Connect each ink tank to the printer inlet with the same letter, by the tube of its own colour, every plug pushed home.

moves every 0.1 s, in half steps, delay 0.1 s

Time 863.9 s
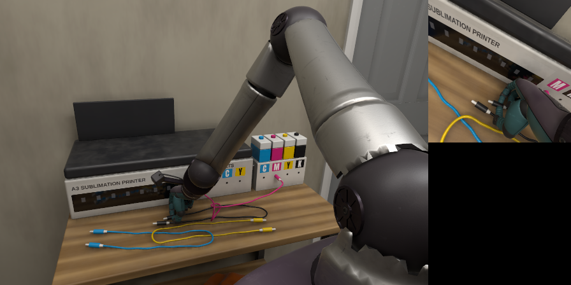C521 R474627426480598493469500595000t517536606i519556607m507544566r490541558l479540553e540501390

R504434500502506499500
R513408502502516499500
R521410504502528499500i503483489m500501499r499501499l500501499
R532436507500538500500e468436447
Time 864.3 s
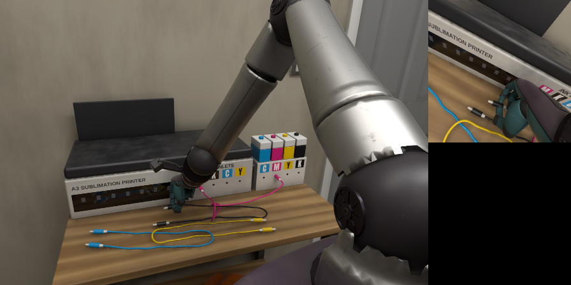C521 R475616427480598495474500597000t517536606i519556608m507544563r490541557l478541552e538493385

R536468507499544498500e468464463
R538488511499548498500
R540494510499550498500
R539494508499550498500
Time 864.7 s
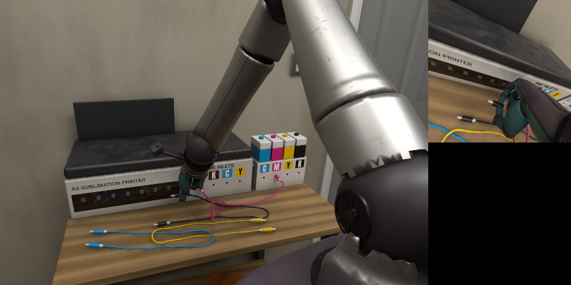C521 R481610429479598500499500600000t517536606i519556608m507545563r490542556l478541551e533484377

R539496508499548498500
R539496508501548497500
R537496509501548497500
R540496510501550497500
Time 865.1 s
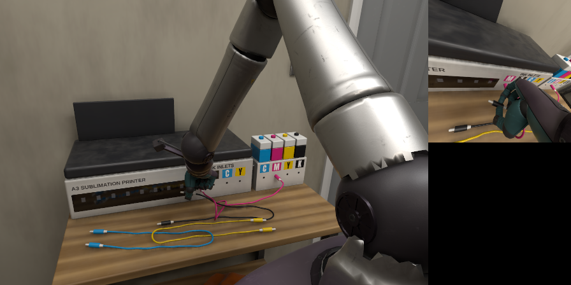C521 R487609430480598505528500596000t517536606i519556608m507545563r490542556l478541551e528483374

R540496510499550498500
R540496510500550500500
R537494509500548500500
R536494507499548498500
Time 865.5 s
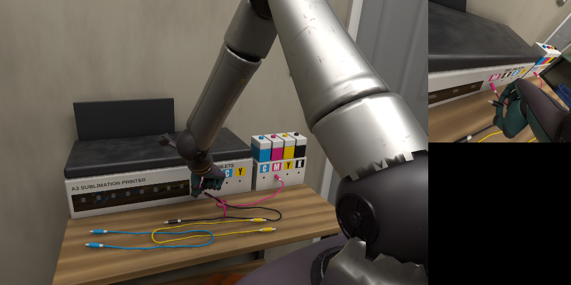C521 R494609432483598511554500584000t517536606i519556608m507545563r490542556l478541551e526483374

R536496507499548498500
R537496509499548498500
R539496508499548498500
R540494510499550498500
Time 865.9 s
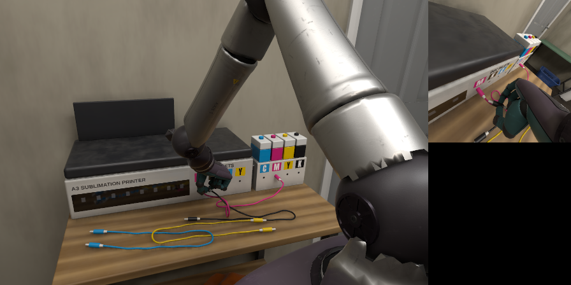C521 R500608434487598514575500566000t517536606i519556608m507545563r490542556l478541551e526484375

R538496511500548500500
R535500512500548500500
R529512518500540500500
R519528529499532498500
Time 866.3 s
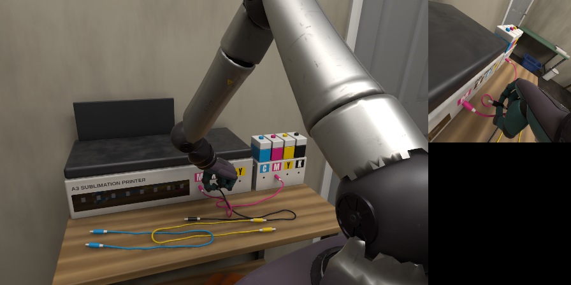C521 R506608436492598517591500542000t517536606i519556608m507545563r490542556l478541551e526487377

R507540533499520498500
R498542533
R495532524
R498518513
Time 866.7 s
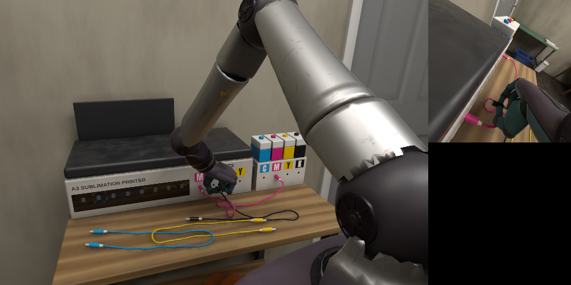C521 R507614442495598517595500531000t517536606i519556608m507545563r490542556l478541551e524494382

R500506504501500502500
hold
hold
hold
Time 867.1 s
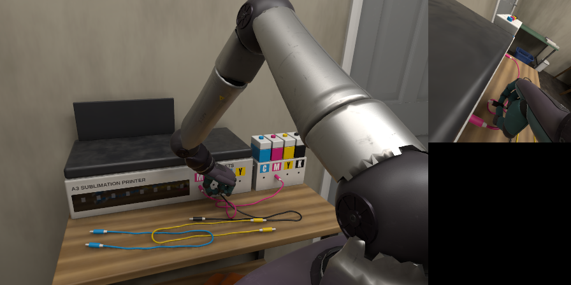C521 R507616443494598518595500531000t517536606i519556608m507545563r490542556l478541551e524497384

hold
hold
R499500503500504500500
R498500508500510500500
R496500514500514500500
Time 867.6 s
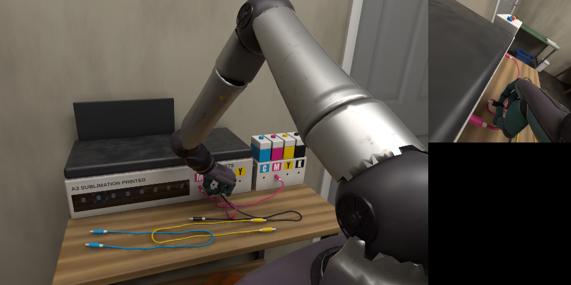C521 R507616443494598518595500530000t517536606i519556608m507545563r490542556l478541551e524497384

R495498516500514500500
R494498517
R495498519
R496500518500502500500
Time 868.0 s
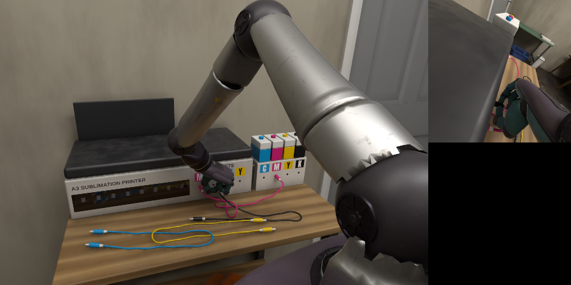C521 R506616446496598518597500523000t517536606i519556608m507545563r490542556l478541551e523500385

R495498516
R497498511
hold
hold
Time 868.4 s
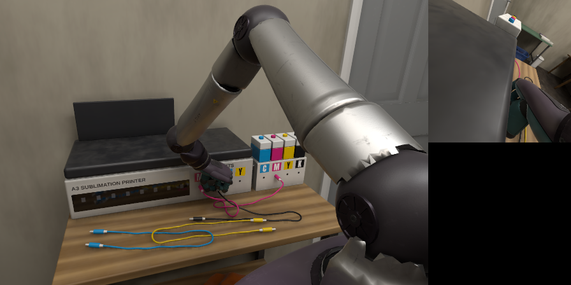C521 R505616448496598518597500522000t516536606i519556608m507545563r490542556l478541551e523502386

hold
R498498508
R495498512
R495498516500498500500
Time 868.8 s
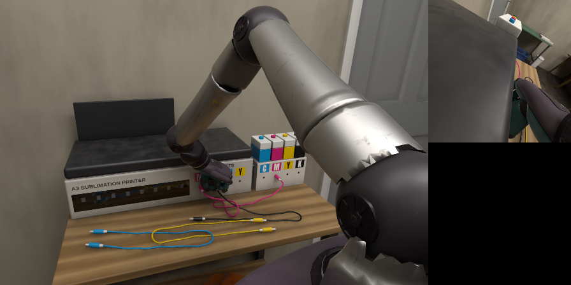C521 R505616449496598518597500522000t516536606i519556608m507545563r490542556l478541551e523502386

R492496518
R491496521
R491496521
R490496519
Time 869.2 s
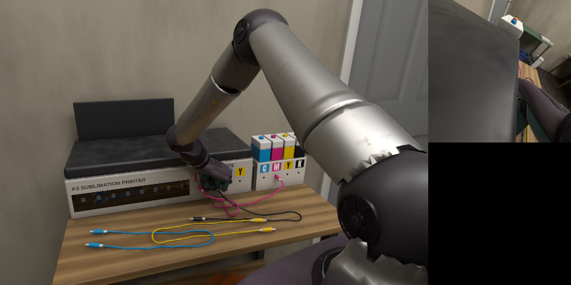C521 R505616450496598517597500523000t514537605i519556608m507545563r490542556l478541551e523503387

hold
hold
hold
R492496514501500502500
R490496515501502502500
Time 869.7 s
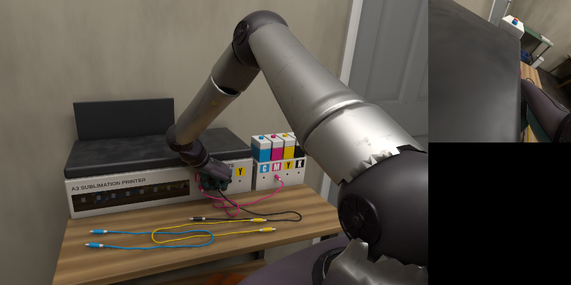C521 R505616450496598517597500522000t512537605i519556608m507545563r490542556l478541551e522504387

R489496513501504502500
R487496514500506500500
R487496514500506500500
R487496514500506500500
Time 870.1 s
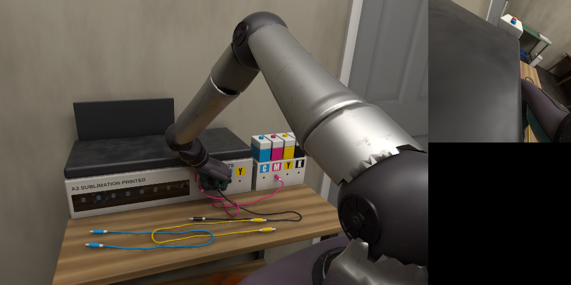C521 R504615451497598518598500519000t512537605i519556608m507545563r490542556l478541551e522504387

R489498509501506502500
R489498509501506502500
hold
hold
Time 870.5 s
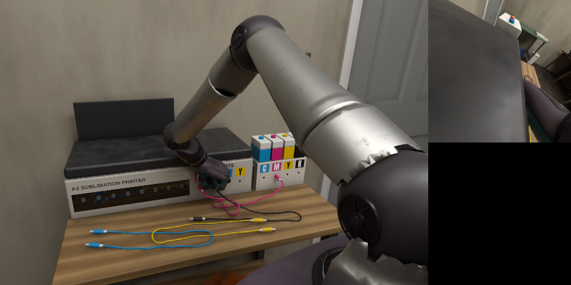C521 R504615451497598518599500515000t512537605i519556608m507545563r490542556l478541551e521505388

hold
R497498502500500500500t506512494i503486492r500501500
R503498494t502504498i501495498
R505500493t500499500i500501500r500499500
R503500494t500497500i500503500r500499500
